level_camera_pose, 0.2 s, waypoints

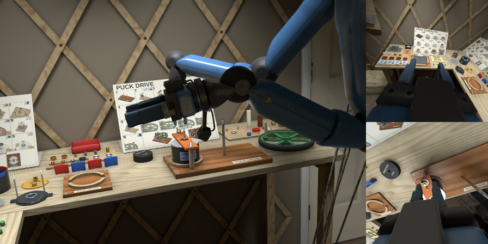R -36 379 1424, 0 100 0, 100 0 8, 27. L -114 187 771, -98 20 -10, -10 0 100, 56. Base. Camera 531, -2 26 97, 100 7 0
R491595606500600500600500508027 L471547443402520490490500600056 B500500500

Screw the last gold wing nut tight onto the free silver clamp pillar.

R507592619500600499600500492027 L471547443403521491491501600056
